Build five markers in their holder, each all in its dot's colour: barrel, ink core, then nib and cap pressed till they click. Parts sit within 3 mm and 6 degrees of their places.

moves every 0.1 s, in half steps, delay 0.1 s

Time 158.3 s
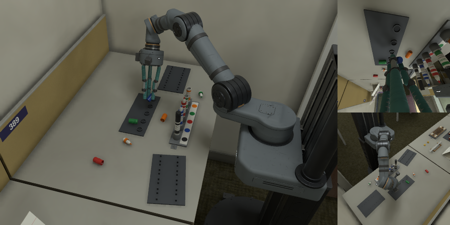C541 R484715523497589455584527548025e518627513

R554460442522528441500
R556460443524528442500
R557460444525528443500
R556460445529528445500
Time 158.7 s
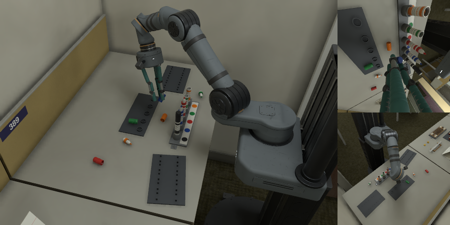C541 R495706511526590466594484529025e514618496

R557462444531528444500
R556464445535528446500
R549472455535526449500
R541482464532524454500
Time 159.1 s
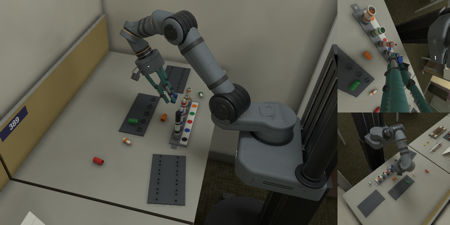C541 R507698499553581477584446501025e510614483

R524496479520516470500
R509504494508506486500
R503504499502502497500
hold
